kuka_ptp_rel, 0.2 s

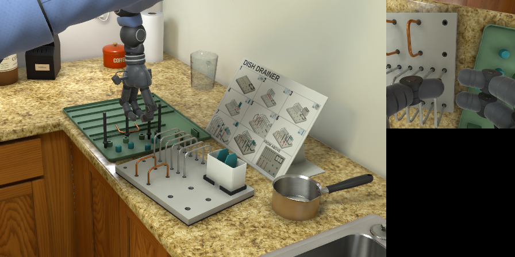R joints 112 30 -125 118 -71 8 97, 651 -192 149, -4 -16 -99, 27 95 -16, 14, tips 0 -19 158, 15 18 160, -15 18 160. Torso joints 844. Base. Camera -488 -1189 839, 74 52 -43, 59 -81 4

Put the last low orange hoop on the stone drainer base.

PTP_REL {A1 -0.03, A2 -2.90, A3 1.87, A4 -3.79, A5 -0.27, A6 2.23, A7 0.32}
